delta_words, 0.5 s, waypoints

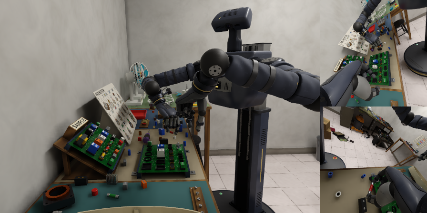R 44 327 960, 0 100 1, 72 0 -69, 20, tips 15 23 124, 15 72 125, 6 45 65, -10 42 58, -22 41 53. L 102 208 659, 0 100 0, 47 0 -88, 15, tips 14 -26 124, 15 -68 126, 6 -43 74, -10 -40 66, -21 -39 59. Base. Camera 401, -1 21 98, 100 3 0

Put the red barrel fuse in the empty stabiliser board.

R left 10 down 3 near 139 cw 33 tipleft 1 close 15t500506499i501492499m500500500r500500500l500500500 L right 0 open 1t500500500i500501500m500500500r500499499l500500500 B500500500
